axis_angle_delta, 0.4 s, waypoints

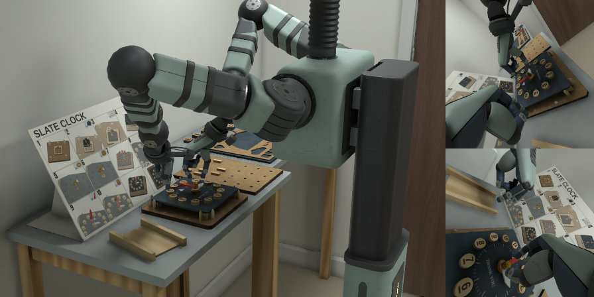R 403 -26 94, -1 -1 -100, 88 48 -1, 12, tips 12 22 104, 13 57 105, 6 37 63, -8 34 55. L 405 114 111, 1 0 -100, -43 90 0, 0, tips 18 -37 67, 14 -41 105, 5 -36 62, -8 -34 55. Base. Camera -424 1337 741, 45 -83 -34, -88 -48 0

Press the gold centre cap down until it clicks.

right position: 0.0 0.1 -0.6; rotation: 0.02 0.02 1.00 16.3; gripper: 1.2; thumb: 0.1 0.0 0.0; index: 0.0 0.0 0.1; middle: 0.0 0.0 0.0; ring: 0.0 0.0 0.0
left position: -2.3 -4.5 -1.4; rotation: -0.39 -0.31 0.87 10.1; thumb: 0.0 0.0 0.0; index: 0.0 0.0 0.1; middle: 0.0 0.0 0.0; ring: 0.0 0.0 0.0
base: 0.0 0.0 0.0
